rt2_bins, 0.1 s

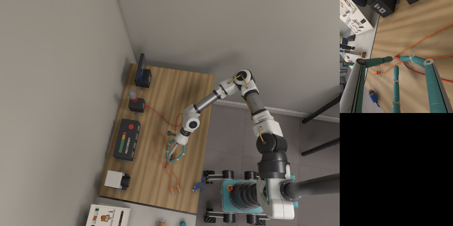R 525 -179 50, 42 64 -64, -35 -53 -77, 24, tips 0 -18 199, 16 9 200, -16 9 200. Camera 454 59 1619, 5 -32 -95, -100 -4 -4

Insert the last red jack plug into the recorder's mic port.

0 130 131 127 128 128 128 220 128 128 128 128 128 128 128 128 128
